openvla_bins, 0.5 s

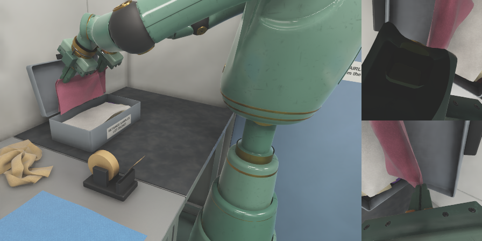R -308 -201 953, -49 43 76, -68 -73 -2, 2. L -373 -137 804, -64 57 52, 67 74 2, 2. Base. Camera 455, 9 -90 -42

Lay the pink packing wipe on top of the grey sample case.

126 153 139 128 128 128 0 125 153 140 128 128 128 12 128 128 128
